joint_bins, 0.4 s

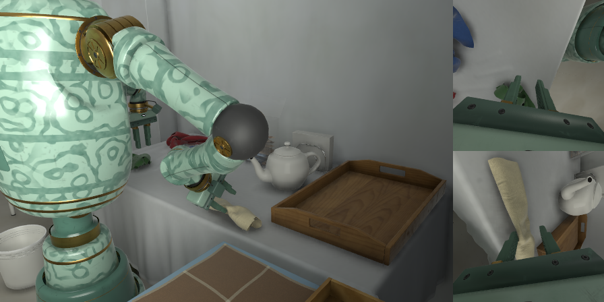R joints 19 68 -81 134 -5 -78 31, 308 -272 59, 71 0 -70, 70 -1 71, 45. L joints 52 47 -67 123 98 -117 18, 363 190 124, 0 0 -100, -100 0 0, 31. Torso joints 346. Base. Camera -334 -904 495, 68 66 -31, 68 -73 -5

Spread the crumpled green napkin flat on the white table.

128 136 129 143 144 123 123 104 128 128 128 128 128 128 128 72 128 128 128 128
